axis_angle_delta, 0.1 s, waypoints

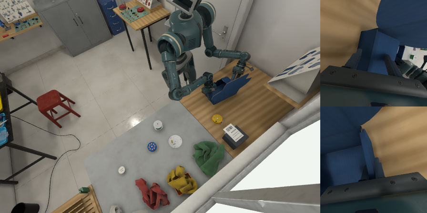R 388 -135 23, 37 -17 -91, -42 -91 -1, 9. L 471 70 88, 10 -67 -73, -32 -72 62, 64. Base. Camera 601 -867 1116, -40 33 -86, 77 63 -11

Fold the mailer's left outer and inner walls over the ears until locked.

right position: 0.1 0.0 0.0; rotation: 0.64 -0.74 0.20 0.9; gripper: 0.5
left position: -0.2 -1.5 -0.9; rotation: 0.90 -0.45 0.02 13.5; gripper: 5.5
base: 0.0 0.0 0.0
